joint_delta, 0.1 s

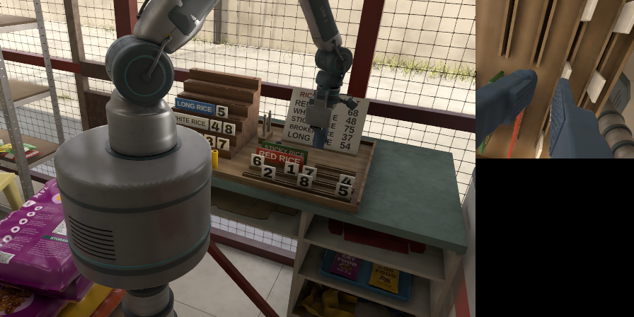R joints 41 38 110 1 32 -133, 422 -332 133, 0 2 -100, -100 -2 0, 20. Torso joints 261. Base. Camera -620 -513 594, 82 35 -45, 41 -91 5

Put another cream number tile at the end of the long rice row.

R549533450492515459500 B500500500
